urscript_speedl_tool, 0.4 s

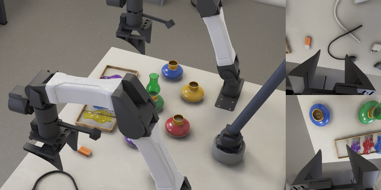R 51 969 1413, 2 100 -3, -25 -3 -97, 75. L -166 992 890, 5 100 3, -40 5 -92, 75. Camera 1100, 3 65 76, 100 -4 0

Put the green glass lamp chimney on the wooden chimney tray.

speedl(in_tool([0.078, 0.182, -0.064, 0.00, -0.31, -0.34]), a=5) # right
rq_move(0) # right
speedl(in_tool([0.000, 0.000, 0.000, 0.00, 0.00, 0.00]), a=5) # left
rq_move(0) # left
